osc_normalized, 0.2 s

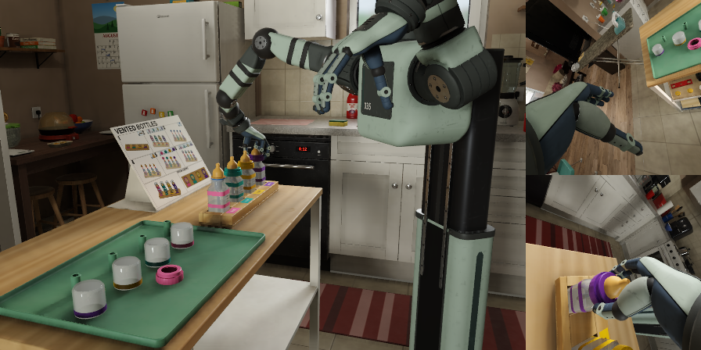R 269 -596 134, -1 0 -100, -99 -12 1, 50, tips 12 10 104, 21 73 105, 5 72 105, -8 36 46. L 386 409 395, 0 0 -100, -100 0 0, 81, tips 13 10 103, 18 -89 104, 3 -90 105, -11 -90 102. Base. Camera 667 977 442, -25 -94 -23, -96 26 -1

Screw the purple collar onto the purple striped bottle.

[0.003, -0.004, -0.002, -0.002, 0.000, -0.639, 0.11, 0.000, 0.000, 0.000, -0.009, -0.008, -0.004, 0.000, 0.000, 0.000, 0.000, 0.000, 0.000, 0.001, -0.002, 0.001, 0.000, 0.000, 0.000, -1.00, 0.000, 0.000, 0.000, 0.000, 0.000, 0.000, 0.000, 0.000, 0.000, 0.000, 0.000, 0.000, 0.000, 0.000, 0.000]
